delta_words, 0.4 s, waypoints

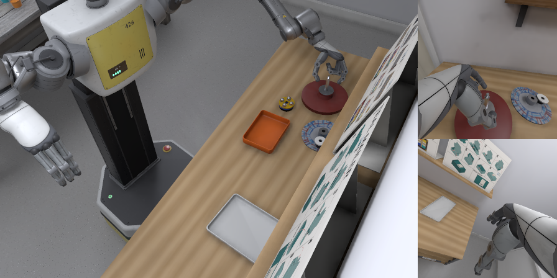R -379 691 512, 0 100 0, 73 0 -68, 104, tips 9 -10 133, 25 112 135, 7 113 135, -11 113 131. L 370 1085 1109, -15 78 -61, -98 -3 20, 40, tips 13 -12 129, 16 -90 130, 7 -47 80, -11 -44 71. Base. Camera 1187, -6 78 62, 100 7 0

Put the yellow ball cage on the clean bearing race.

R left 1 tipaway 0 L left 53 up 46 near 6 ccw 3 tipleft 1 open 1t500501500m500500500r500500500 B500500500
